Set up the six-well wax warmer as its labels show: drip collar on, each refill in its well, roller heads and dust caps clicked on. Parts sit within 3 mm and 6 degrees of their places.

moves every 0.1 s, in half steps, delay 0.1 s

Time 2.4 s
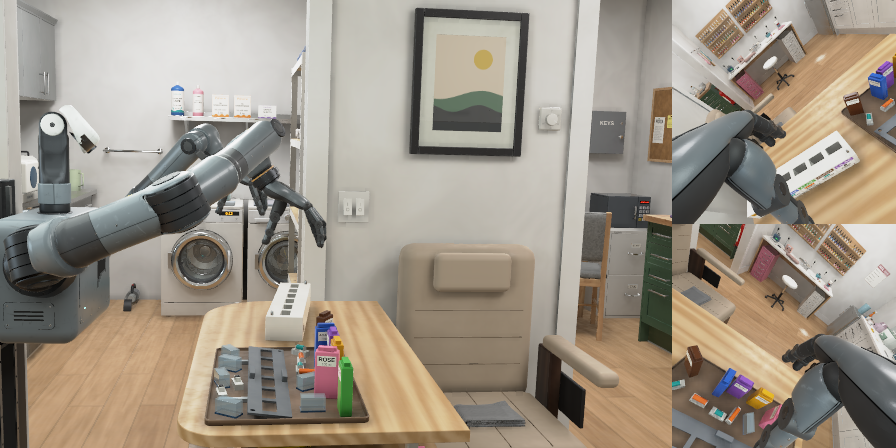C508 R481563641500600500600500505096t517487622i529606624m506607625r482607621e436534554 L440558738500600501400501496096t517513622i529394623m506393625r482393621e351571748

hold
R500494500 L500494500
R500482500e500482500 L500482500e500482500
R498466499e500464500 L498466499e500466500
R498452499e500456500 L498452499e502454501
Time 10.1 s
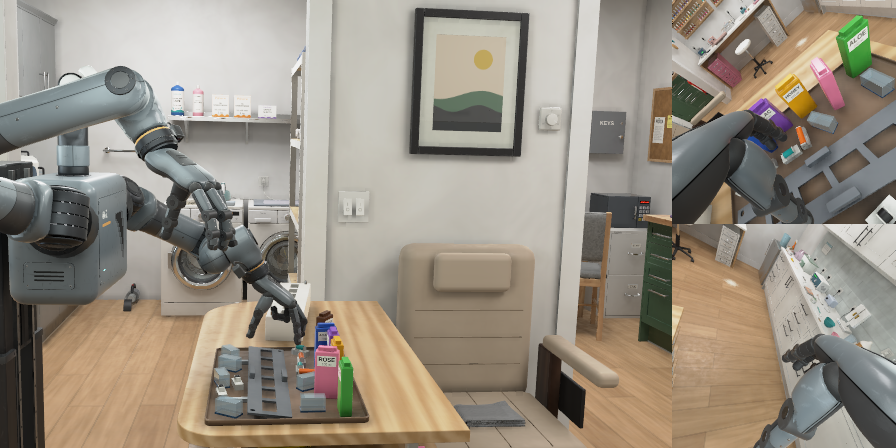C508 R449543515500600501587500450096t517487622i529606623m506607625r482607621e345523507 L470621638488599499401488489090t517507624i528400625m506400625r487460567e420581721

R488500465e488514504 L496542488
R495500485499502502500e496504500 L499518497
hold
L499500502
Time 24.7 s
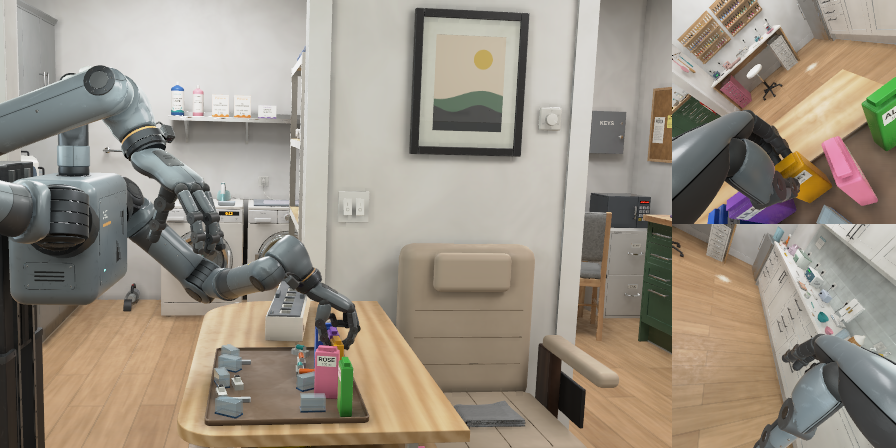C508 R448543511500600500586501449096t517487622i529606623m506607625r482607621e344525507 L507616628505600499401504490022t516474624i525435625m506436625r487460567e423598691

L498478499t501494499i500503499m500504499
L500452500t502482496i500506498m500509498r500500497
L500422500t503473492i499509497m500512496
L500398500t502476491i499511496m500511495r500500497
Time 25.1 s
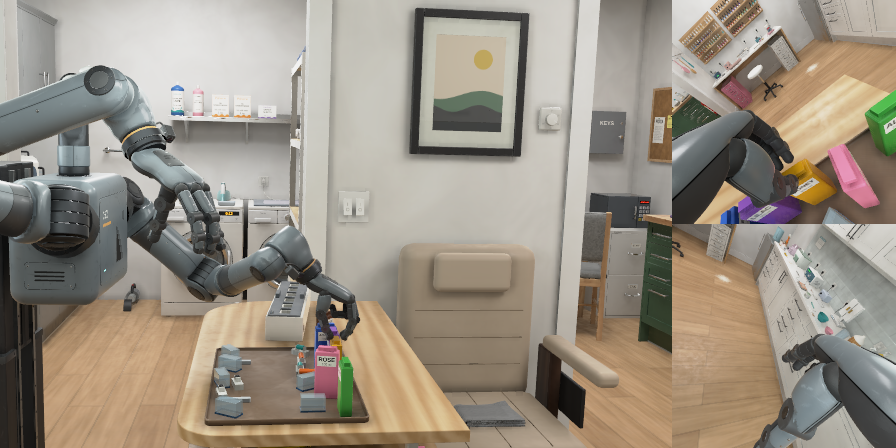C508 R448543511499600500586501449096t517487622i529606623m506607625r482607621e344525507 L507606628505600499401505490001t518460620i525442623m506443622r487460565e426595690

L498384510t501486494i499508497m500508497r500500497
L496402516t498511505i500499502m500498504r500500503e531462497
L496452509t499510506m500498504
Lt499508505i500500502m500500503
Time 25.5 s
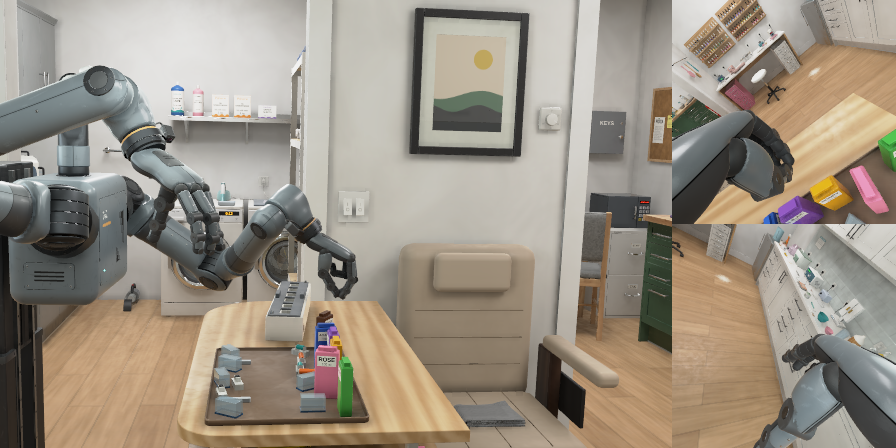C508 R448543511500600500586501449096t517487622i529606623m506607625r482607621e344525507 L506587630505600499401505490000t517460622i524443624m506446624r487460566e432588689

Lt500500502i500504501m500503501r500500501
Lt500504500i500497500m500494500
L501512498t500510500i501491500m500487500
L499524497t500516500i501484500m500482500
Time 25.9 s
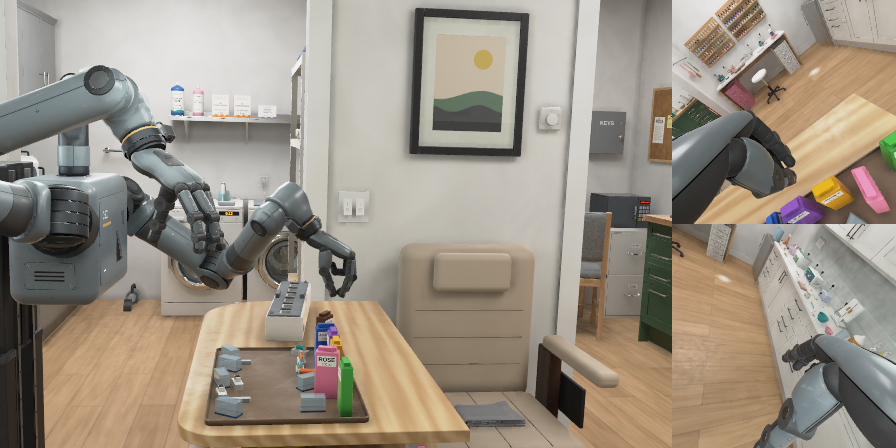C508 R448543511500600500586501449096t517487622i529606623m506607625r482607621e344525507 L506589630505600499401504490008t517465624i525441625m506441624r487460567e432589689

L499530497500502500500t500513500i501487500m500487500
L501532498
L501536498m500497500
L500536496
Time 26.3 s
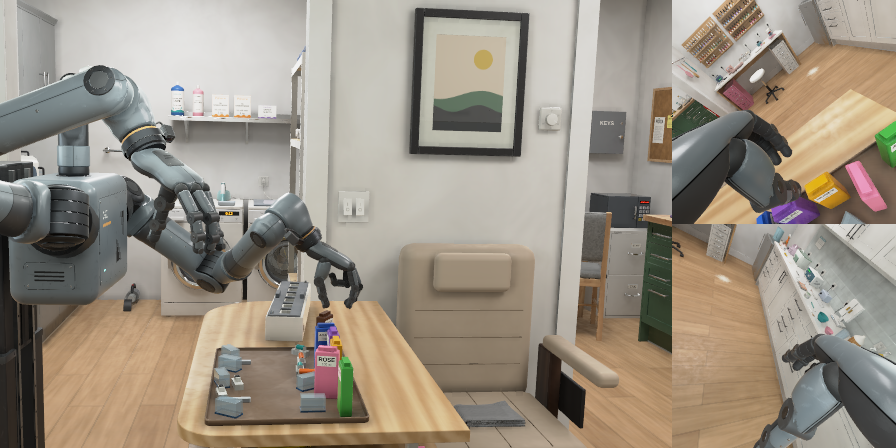C508 R448543511500600500586501449096t517487622i529606623m506607625r482607621e344525507 L506596629504600499400504491033t517478624i526428625m506428625r487460567e429592689

L500534496500502500500
L499534497
L501534498
L501534498500502500500
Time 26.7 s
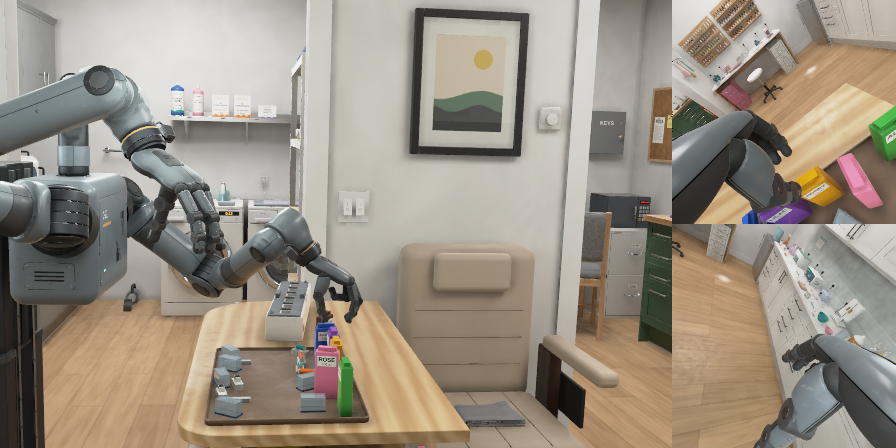C508 R448543511500600500586501449096t517487622i529606623m506607625r482607621e344525507 L506603628504600499400504492034t517478624i526428625m506428625r487460567e427594690

L500530496
L499522497
L499512497
L500504500
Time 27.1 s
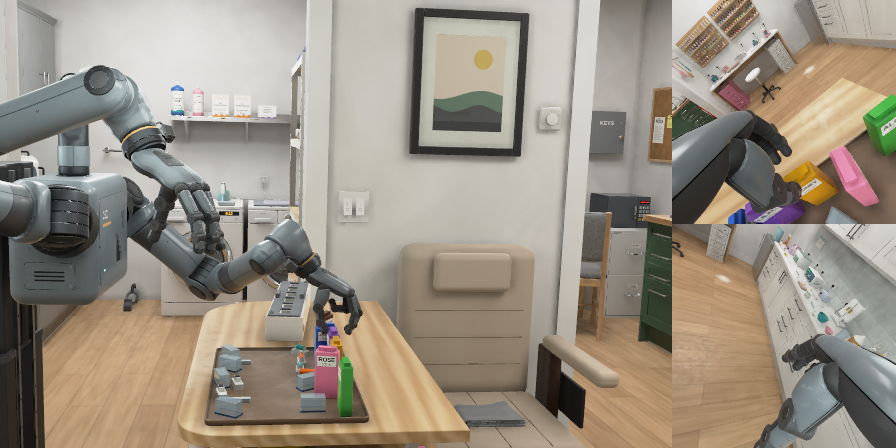C508 R448543511500600500586501449096t517487622i529606623m506607625r482607621e344525507 L506608628504600499400504493034t517478624i526428625m506428625r487460567e425596690

hold
hold
L500516500498500499500
L500532500498502499500
L500538500
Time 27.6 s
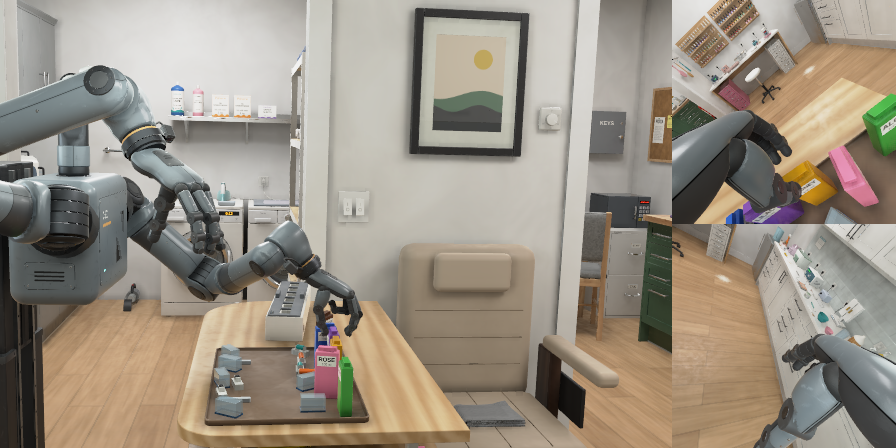C508 R448543511500600500586501449096t517487622i529606623m506607625r482607621e344525507 L506611627504600498400504493034t517478624i526428625m506428625r487460567e424597691

L500536500
L500522500
L498506499
hold
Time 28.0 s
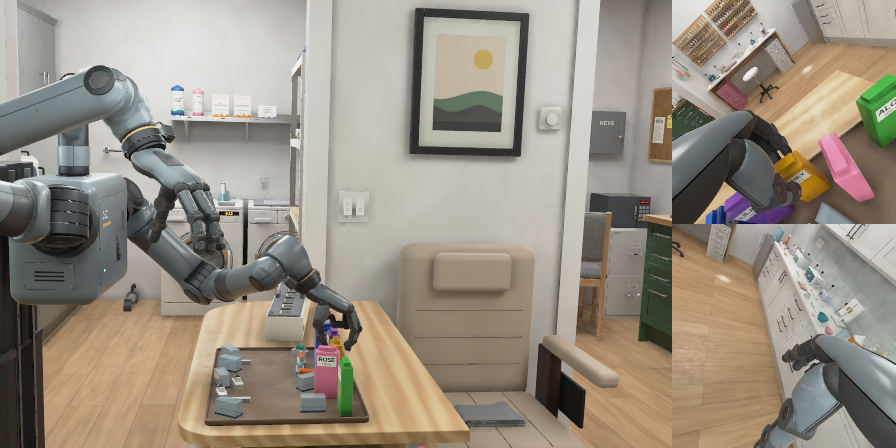C508 R448543511500600500586501449096t517487622i529606623m506607625r482607621e344525507 L506617627505600498400504494034t517478624i526428625m506428625r487460567e422599691

hold
Lt500496500i500504500m500503500
L502502501t500494500i499506500m500505500
L502500501m500505500
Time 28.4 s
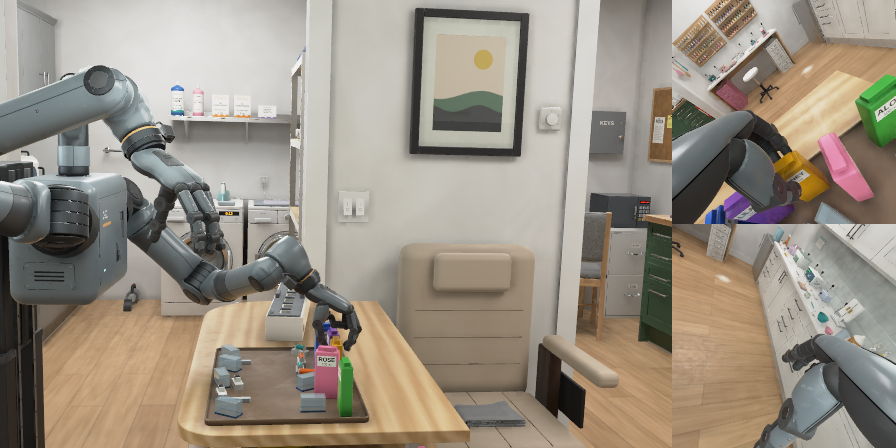C508 R448543511500600500586501449096t517487622i529606623m506607625r482607621e344525507 L506617627505600498400505494028t517475624i526431625m506430625r487460567e422599691

Lt500495500i499506500m500505500e504496506
Lt500496500i499506500m500505500
Lt500501500i500504500m500505500
Lt500496499i500504499m500502499
